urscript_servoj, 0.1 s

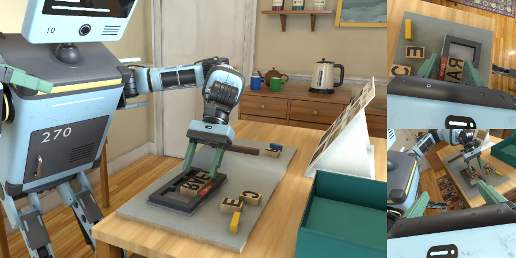R joints 94 56 -16 107 -47 88 -22, 414 -236 330, -1 91 -41, 100 -3 -9, 110. L joints 132 39 -102 96 -64 51 -30, 570 81 89, 13 -59 -79, -98 -21 0, 64. Torso joints 357. Base. Camera 1055 -506 426, -62 72 -29, 76 66 1
servoj([1.6477, 0.9848, -0.2794, 1.8738, -0.8135, 1.5398, -0.3803]) # right
rq_move(0) # right
servoj([2.3077, 0.6835, -1.7760, 1.6716, -1.1166, 0.8881, -0.5169]) # left
rq_move(108) # left
set_torso([0.357])
set_base([0.000, 0.000, 0.0000])

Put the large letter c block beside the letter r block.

servoj([1.6493, 0.9839, -0.2800, 1.8728, -0.8136, 1.5403, -0.3801]) # right
servoj([2.2919, 0.6469, -1.7470, 1.5109, -1.0693, 0.9950, -0.6298]) # left
